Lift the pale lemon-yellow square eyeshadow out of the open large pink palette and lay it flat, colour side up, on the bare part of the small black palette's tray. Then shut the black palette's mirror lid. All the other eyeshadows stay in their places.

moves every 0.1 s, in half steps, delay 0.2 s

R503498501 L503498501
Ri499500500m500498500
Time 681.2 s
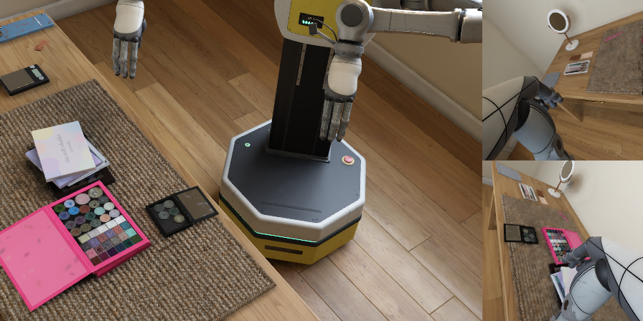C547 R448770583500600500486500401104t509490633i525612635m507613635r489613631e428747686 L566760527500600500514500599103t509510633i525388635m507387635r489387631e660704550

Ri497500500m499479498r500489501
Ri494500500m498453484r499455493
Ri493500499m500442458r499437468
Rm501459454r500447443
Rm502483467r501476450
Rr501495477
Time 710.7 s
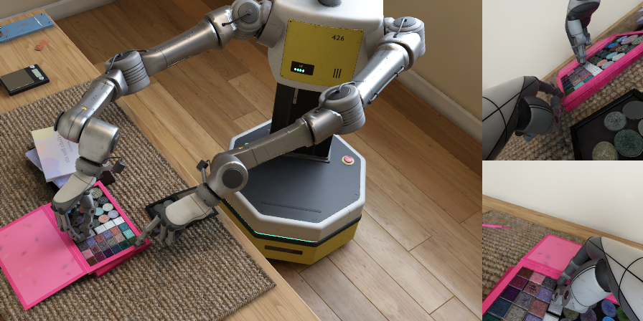C547 R426823482520593468420497441001t516538635i517563636m507547580r489543571e441796600 L475830485474595481576532556000t527415602i531380631m506456571r490459563e582779557

hold
hold
R501498502 L505506507i500503501
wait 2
R501498502 Li500505501
hold
R501498502 Li500507502
R501498502 Li499507502
R501498502 L508506508
hold
Li499507503
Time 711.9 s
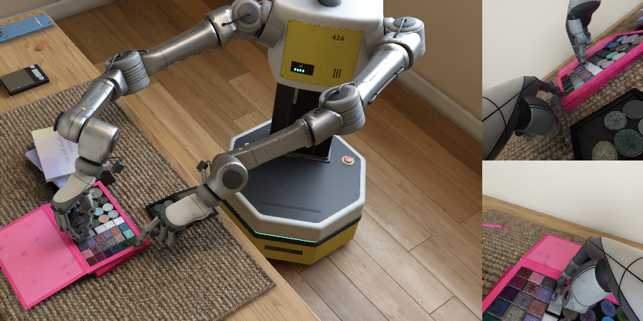C547 R426823482520593468420497441001t516538635i517563636m507547580r489543571e441796600 L475831485474595481576532556000t527415602i531380630m506456571r490459563e582779557

hold
L505506507i500508503
Li500509503
Li499509504
Li499509504
R500498500
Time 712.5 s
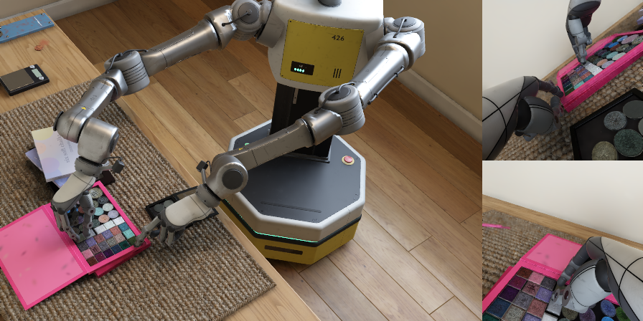C547 R426823482520593468420497441001t516538635i517563636m507547580r489543571e441796600 L475831485474595481576532556000t527415602i531380630m506456571r490459563e581780557

L508508508i499510503
Li499509503
hold
Li499510503
L508506508
R501498502
Li499510503
R501498502
Li499511504
hold
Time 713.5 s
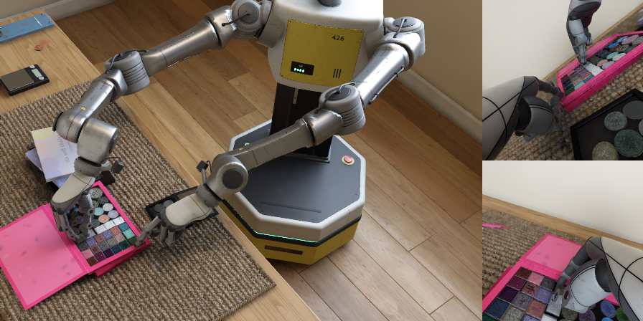C547 R426823482520593468420497441001t516538635i517563636m507547580r489543571e441796600 L475830485474595481576532556000t527415602i531380631m506456571r490459563e582779557

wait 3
R500498500
Li499512503
hold
Rt500501500
L508508508
R502498499
hold
hold
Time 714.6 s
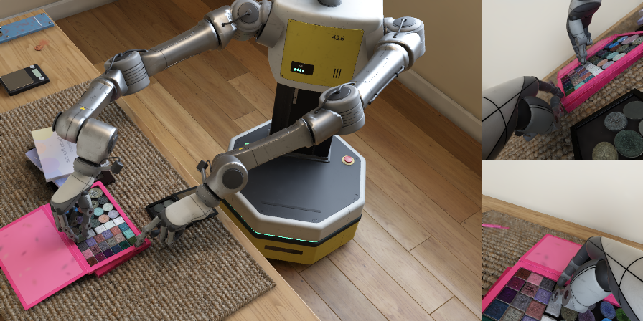C547 R425823482520593468420497441000t517539635i517563636m507547580r489543571e441796599 L475830485474595481576532556000t527415602i531381631m506456571r490459563e582779557

R501498502t500499500 Li498512504
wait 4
Li499513504
hold
hold
hold
R501500502
hold
hold
hold
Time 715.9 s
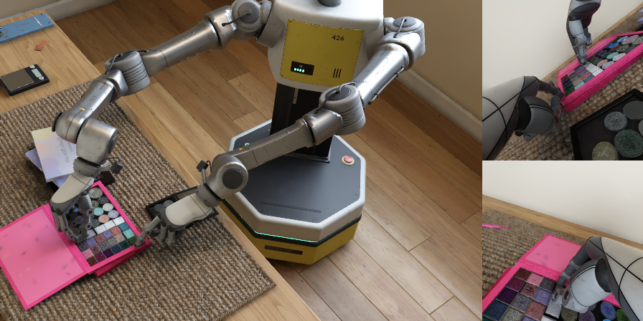C547 R425823482520593468420497441000t517539634i517563636m507547580r489543571e441796599 L475830485474595481576532556000t527415602i531381631m506456571r490459563e582779557

hold
Li499513505
hold
hold
Li499511504
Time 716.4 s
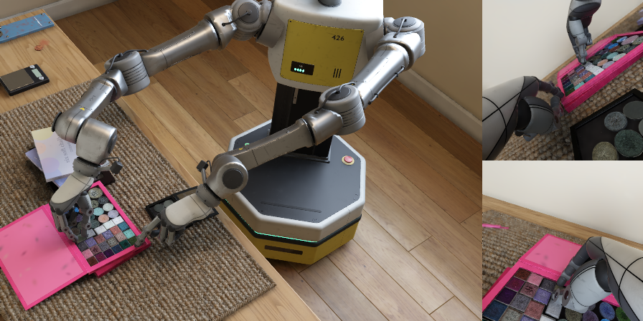C547 R425823482520593468420497441000t517539634i517563636m507547580r489543571e441796599 L475830485474595481576533556000t527415602i531381631m506456571r490459563e582779557

L508508508i498512504
R500500500
Li498513504
L507508506i499513503
hold
Li499512503
Li498513503
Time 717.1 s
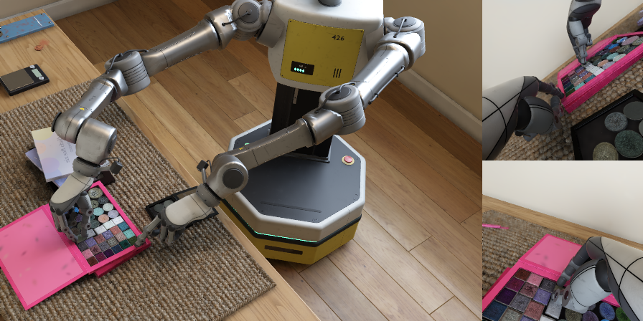C547 R425823482520593468420497441001t517538634i517563636m507547580r489543571e441796599 L475830485474595481576533556000t527415602i531382632m506456571r490459563e582779557

hold
hold
R500498500 Li498512503
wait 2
Li499513503
Li499513504
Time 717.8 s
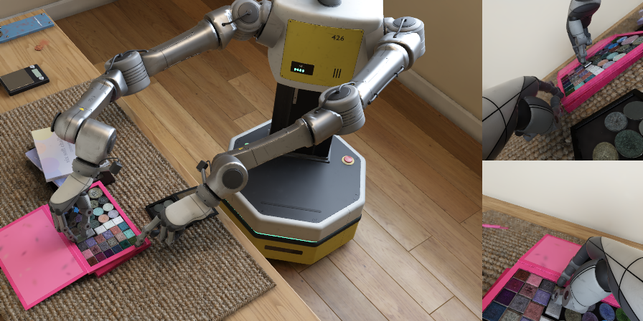C547 R425823482520593468420497441001t517538634i517563636m507547580r489543571e441796599 L475830485474595481576532556000t527415602i531382631m506456571r490459563e581779557

hold
Li498514504
Rt500500499 Li498513504
R503498501 Li498512504
hold
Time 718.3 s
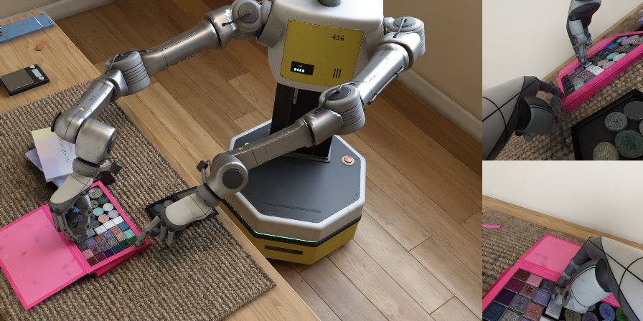C547 R425823482520593468420497441001t517539634i517563636m507547580r489543571e441796599 L475830485474595481576532556000t527415602i531382631m506456571r490459563e582779557

R503498503t500500501
Rt500500501
hold
R503498501
hold
hold
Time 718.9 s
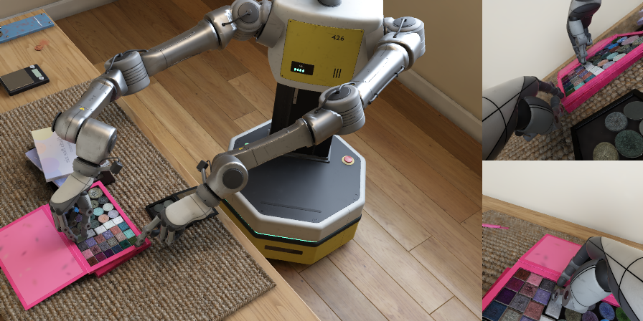C547 R425823482520593468420497441000t517539634i517563636m507547580r489543571e441796599 L475830485474595481576532556000t527415602i531382631m506456571r490459563e582779557

Li499511503
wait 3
R503498503
hold
hold
R503498501
Rt500499500 Li498510504
hold
hold
R503498501 Li498510503
hold
Rt500501500
R503498501 Li499509502
hold
hold
L508506508
hold
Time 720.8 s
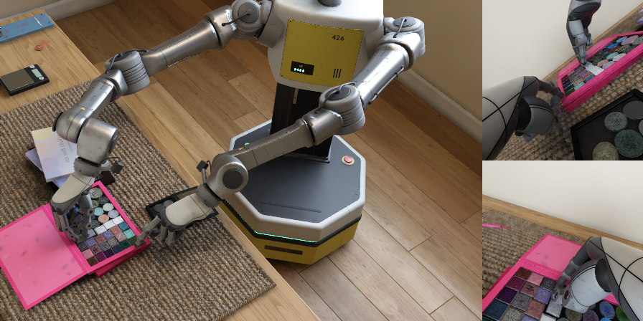C547 R426823482520593468420497441000t517539634i517563636m507547580r489543571e441796600 L475830485474595481576532556000t527415602i531381631m506456571r490459563e582779557

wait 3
R503498503499500503500 Li499510504
hold
R501498502
R500498500t500499500 Li499510503
Li499509503
hold
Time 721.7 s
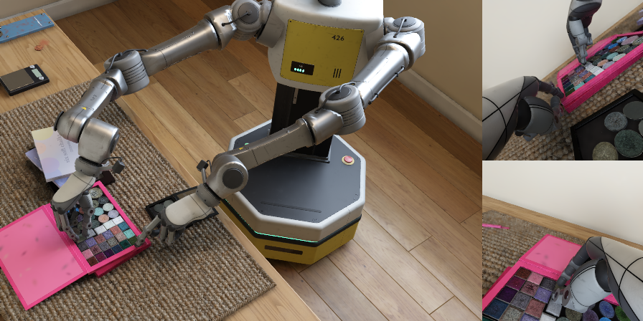C547 R426823482519593467420495441000t517539634i517563636m507547580r489543571e441796600 L475830485474595481576532556000t527415602i531381631m506456571r490459563e582779557

Li499509503
R500498500
R500498500499500503500
hold
R501498502 Li499509502
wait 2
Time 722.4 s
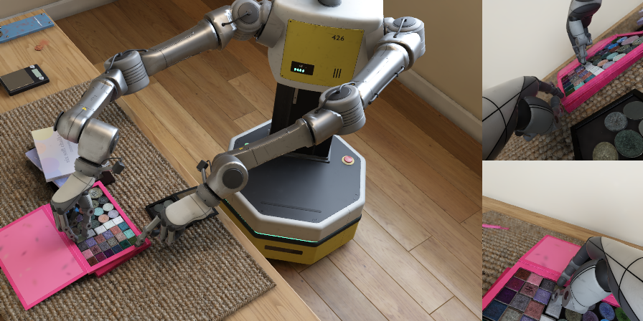C547 R425823482518593467420494441001t517538634i517563636m507547580r489543571e441796600 L475830485474595481576532556000t527415602i531381631m506456571r490459563e582779557

hold
Li499510503
hold
Rt500501500
hold
R500496500
Li499510504
Li499511504
Rt500499500 Li499510504
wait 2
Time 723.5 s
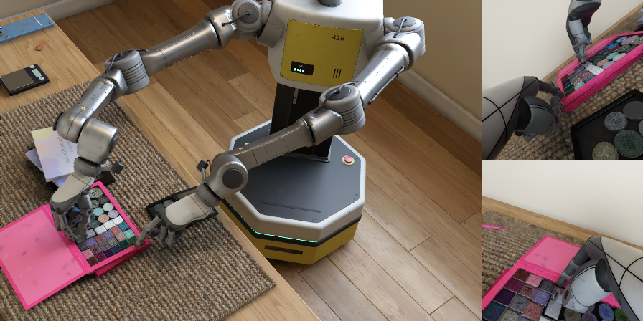C547 R425823482518593467420494441001t517538634i517563636m507547580r489543571e441796600 L475830485474595481576532556000t527415602i531382631m506456571r490459563e582779557

hold
hold
R503500501 Li499509503
hold
Li499509502
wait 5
R501500502
hold
hold
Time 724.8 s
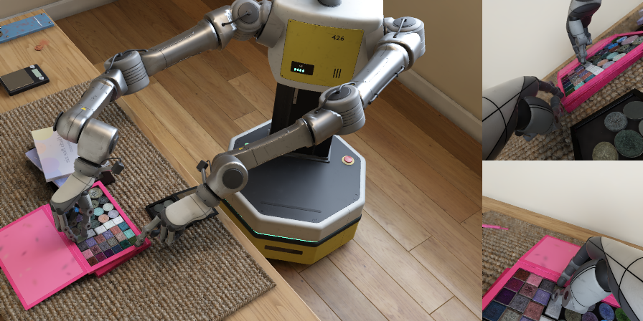C547 R425823482518593467420494441001t517538634i517563636m507547580r489543571e441796600 L475830485474595481576532556000t527415602i531381631m506456571r490459563e582779557

R503498501
Li500510504
hold
hold
hold
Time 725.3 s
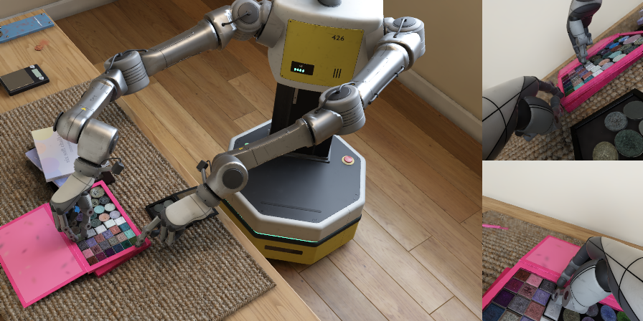C547 R425823482518593467420494441000t517539634i517562635m507547580r489543571e441796600 L475830485474595481576532556000t527415602i531382631m506456571r490459563e582779557

Li500509503
hold
hold
L506508508i499508502
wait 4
R501498502500502500500
hold
hold
R501498502500502500500
hold
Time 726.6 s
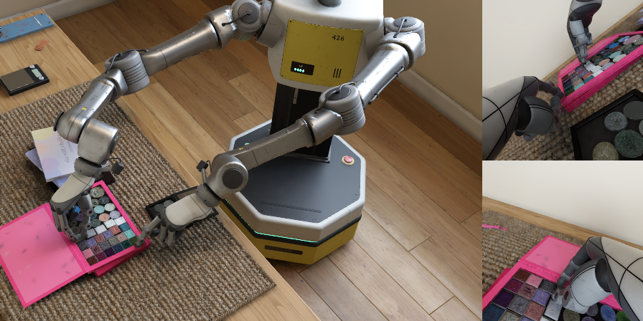C547 R425823482518593467419494441000t517539634i517562635m507547580r489543571e441796600 L475830485474595481576532556000t527415602i531381631m506456571r490459563e582779557

hold
hold
R501498502500502500500
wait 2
R502498504 Li500508503
R502498504498502501500
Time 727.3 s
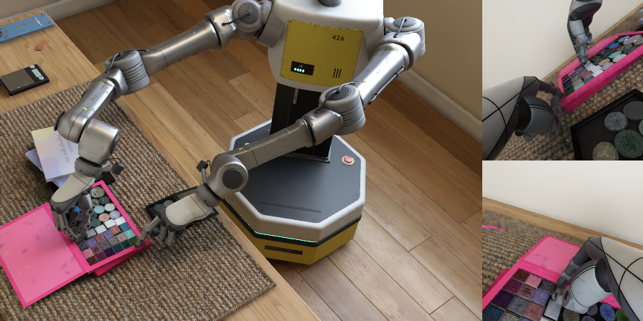C547 R425823482517593467418495443000t517539634i517562635m507547580r489543571e441796600 L475830485474595481576532556000t527415602i531381631m506456571r490459563e582779557

hold
hold
hold
Li500509503
hold
R503498501
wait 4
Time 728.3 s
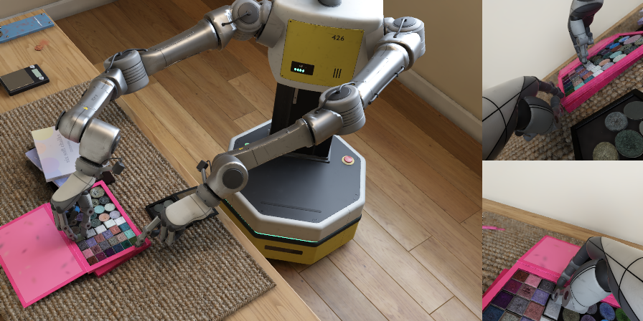C547 R425823482517592466418494443000t517539634i517563636m507547580r489543571e440796601 L475830485474595481576532556000t527415602i531381631m506456571r490459563e582779557

R503498501
Li500508503
hold
hold
R503498501
Li500508502
R503498503
hold
hold
hold
Li499508503
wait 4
R503498503
hold
hold
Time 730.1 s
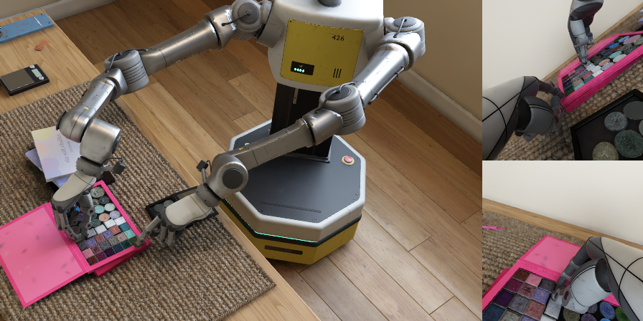C547 R425823483517592466418494443000t517539634i517563636m507547580r489543571e440796601 L475830485474595481576532556000t527415602i531381631m506456571r490459563e582779557

hold
Li500508502
R503498501
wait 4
Li500509503
hold
hold
R503498503
hold
Li499509504
hold
R503498501
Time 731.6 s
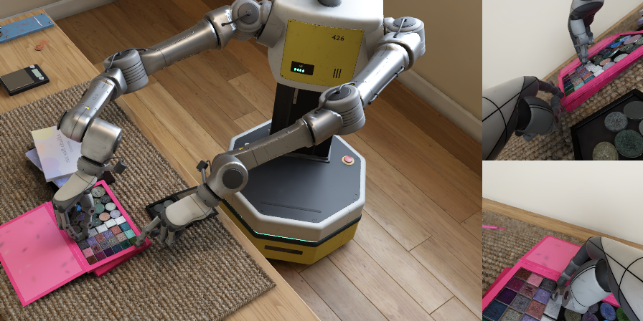C547 R426823483517592466418494443000t517539634i517563636m507547580r489543571e440796601 L475830485474595481576532556000t527415602i531381631m506456571r490459563e582779557

Li500508503
Li500507502
hold
hold
R503498503 Li500508502
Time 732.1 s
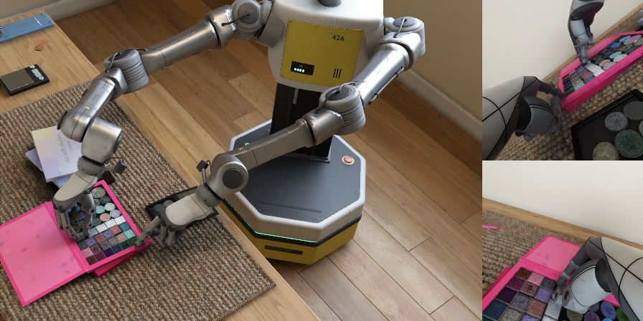C547 R426823483517592466418494443000t517539634i517563636m507547580r489543571e440796601 L475830485474595481576532556000t527415602i531381631m506456571r490459563e582779557

hold
hold
hold
Li499508503
hold
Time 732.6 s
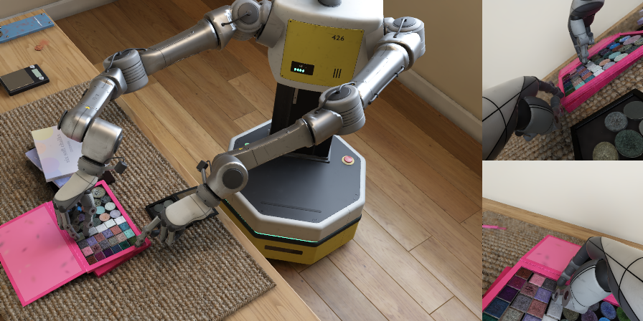C547 R426823483517592466418494443000t517539634i517562635m507547580r489543571e440796601 L475830485474595481576532556000t527415602i531381631m506456571r490459563e582779557

hold
hold
Li499509503
Ri500503501
hold
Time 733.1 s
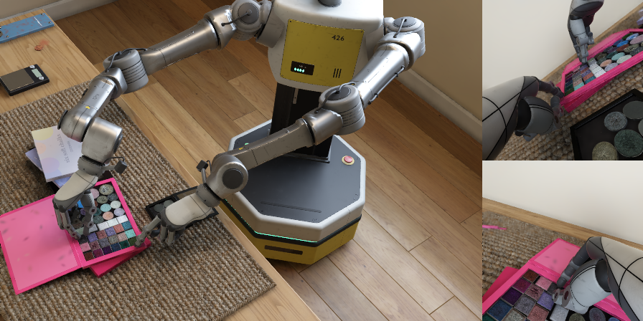C547 R426823483517592466418494443000t517539634i517562635m507547580r489543571e440796601 L475830485474595481576532556000t527415602i531381631m506456571r490459563e582779557

hold
Ri499500500
Li499510503
Ri500499500
hold
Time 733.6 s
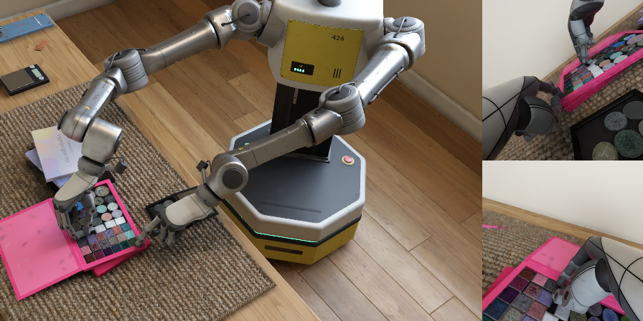C547 R426823483517592466418494443001t517539634i517564636m507547580r489543571e440796601 L475830485474595481576532556000t527415602i531381631m506456571r490459563e582779557

hold
hold
R501496502
R501494502
R502490499 Li500508503
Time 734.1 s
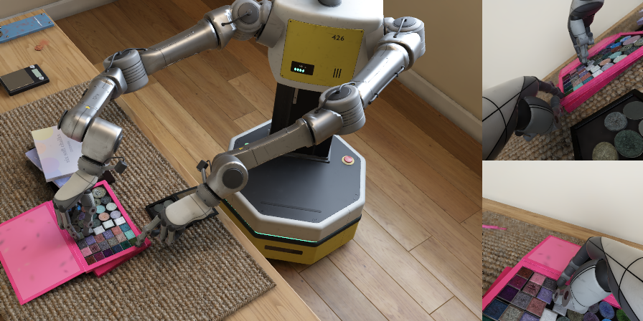C547 R426823483517592466418494443000t517539634i517563636m507547580r489543571e440796601 L475830485474595481576532556000t527415602i531382631m506456571r490459563e582779557

R502486499 L508506508
R503480501
R501476502 L507504506
R504476505 L505502507
R509482511502504499500 L506502508
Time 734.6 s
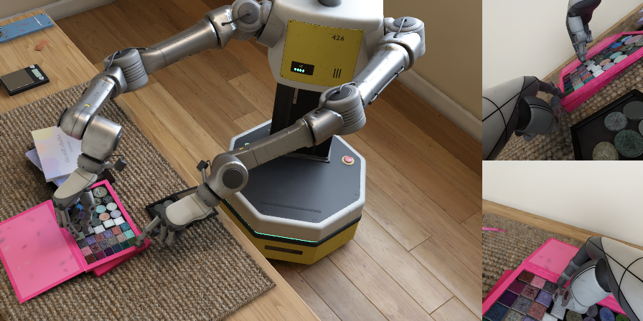C547 R426820483517592466418494443000t517539634i517563636m507547580r489543571e440794601 L475830485474595481576532556000t527415602i531382631m506456571r490459563e582779557

R512484519502506499500 L508500508i499507502
R513484521502508499500 L509496505
R513484521503508497500 L508488503i499506502
R515484522503506497500 L508478503
R515486520501506497500 L509476501
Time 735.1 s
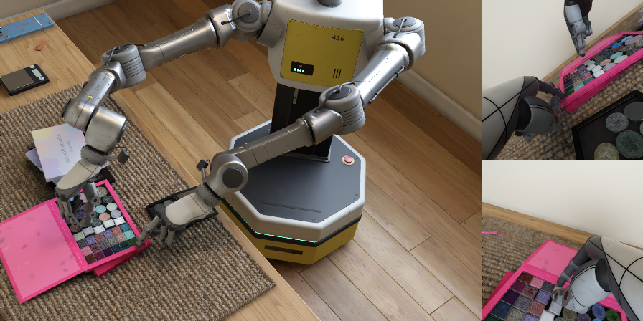C547 R428816487516593466415495448000t517539634i517563636m507547580r489543571e438792603 L475829485475595481576531556000t527415602i531385632m506456571r490459563e581778557

L508482503i500496499
Li501493498
R503498501 Li501494498
hold
R501496502 L507490506i500499499
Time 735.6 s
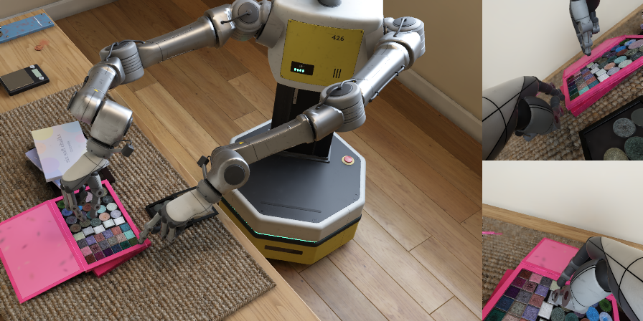C547 R430814490516593466413497450000t517539634i517563636m507547580r489543571e437791604 L476826484475595482577531556000t527415602i531383632m506456571r490459563e582777557

R497496499497498503500 L513470512
R497498497496498506500 L525450518
R496500495494498507500 L539434525e558436474
R493500494493500505500 L552428531e574428474
R491500495492498506500 L566438535502498499500e586438473
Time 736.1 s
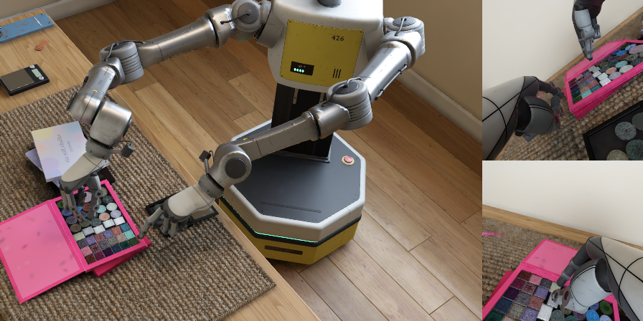C547 R429814489514592465414494450000t517539634i517563636m507547580r489543571e437791605 L479819486475595481577531556000t527415602i531382631m506456571r490459563e590767553

R492500492490498508500 L579450539504496498500e591446475
R492500490489498511500 L583458539506490498500e586450484
R490502491489498511500 L584462541507486495500e577452492
R488504492489498509500 L584468541507484495500e570454497
R488502492489498509500 L583468539507484495500
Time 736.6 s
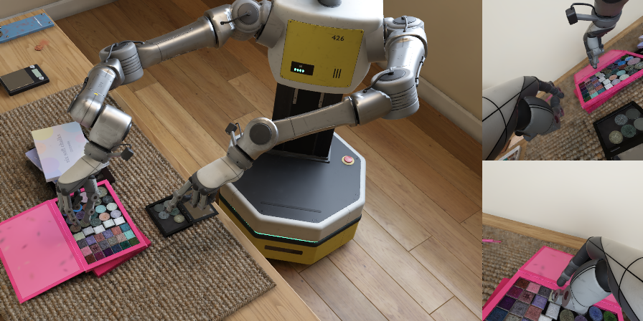C547 R426815486508590458416484449000t517539634i517563636m507547580r489543571e436793606 L497805495477595481573530561000t527415602i531382631m506456571r490459563e615752547

R492502492489498509500 L585472539507486495500
R492506492490498508500 L588472540507488495500
R491508493492498508500 L587472538506488493500e566460514
R491508495492500506500 L587472538506488493500e564456519
R494508496493500505500 L585472539504488494500e563460522
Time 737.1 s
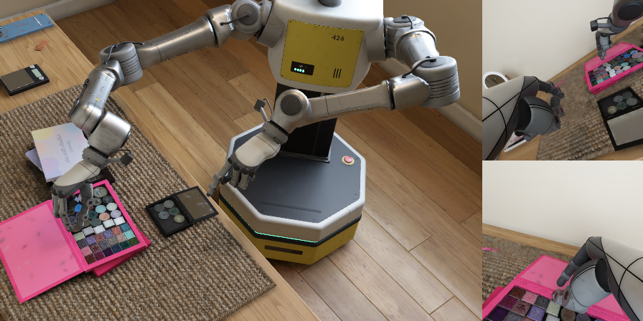C547 R422816483503587450418473449000t517539634i517563636m507547580r489543571e436796608 L519797505482597482565525571000t527415602i531382631m506456571r490459563e635741548

R497508497495500504500 L586472540505488496500e564464524
R497508499495500504500 L587474538507488495500e563466526
R498506501 L582474536507488495500e559468528
R498504501 L569478532504490494500
R500504500498500501500 L556482525502492495500
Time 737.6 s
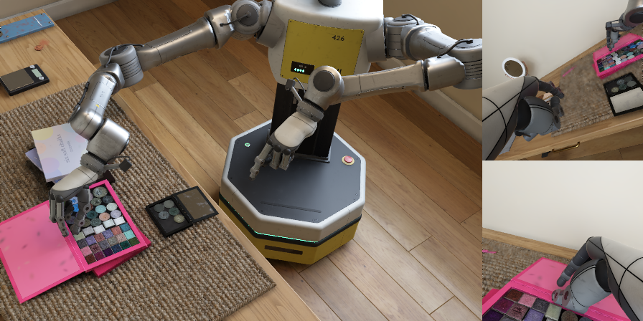C547 R420819481500584446420468450000t517539634i517563636m507547580r489543571e436798609 L542790515487598484558521579000t527415602i531382631m506456571r490459563e654731555

R501504502 L540488518503494497500
R501502502499500503500 L527490513
R501500502 L514494507
hold
L503500501502498499500
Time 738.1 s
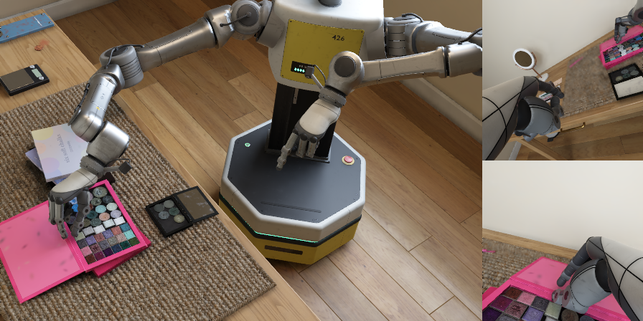C547 R420821481499584445420466450000t517539634i517563636m507547580r489543571e436799609 L553786520490598485554519582000t527415602i531382631m506456571r490459563e661728559

hold
L503498503500500500500
hold
R503498501 L503498501
hold
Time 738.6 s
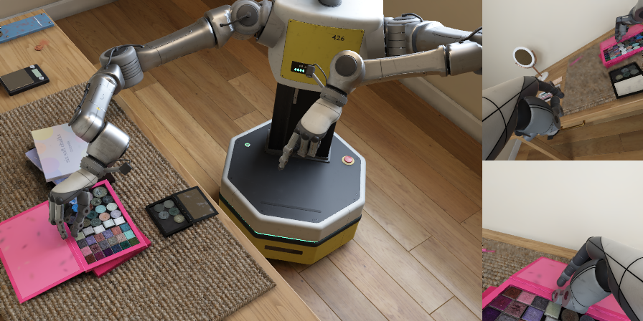C547 R420821481499584445420466450000t517539634i517563636m507547580r489543571e436799609 L553786520490598485553518583000t527415602i531382631m506456571r490459563e661728559

R503500501
R501500502
hold
R503500501
hold
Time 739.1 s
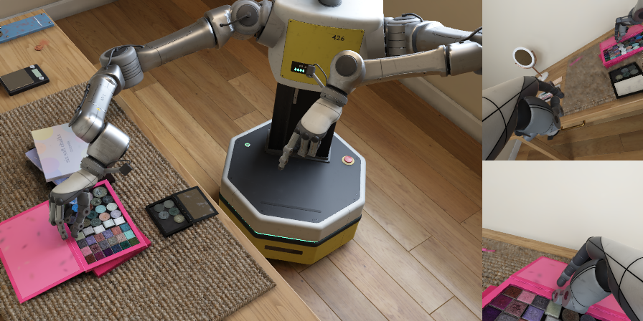C547 R420821481499584445420466450000t517539634i517563636m507547580r489543571e436799609 L553786520490598485553518583000t527415602i531382631m506456571r490459563e661728559

hold
R501498502
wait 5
R503498503
hold
hold
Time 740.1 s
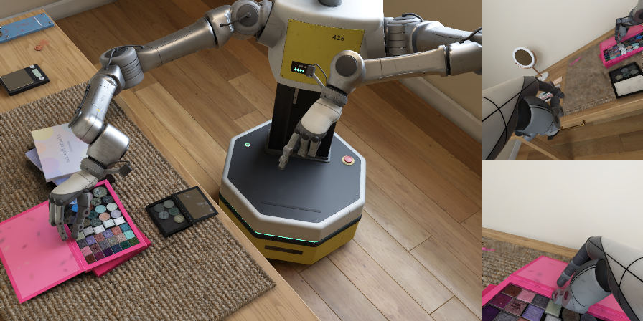C547 R420822481499584445420466450000t517538634i517563636m507547580r489543571e436799609 L553786520490598485553518583000t527415602i531382631m506456571r490459563e661728559

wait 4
R500496500
hold
R503498501
hold
hold
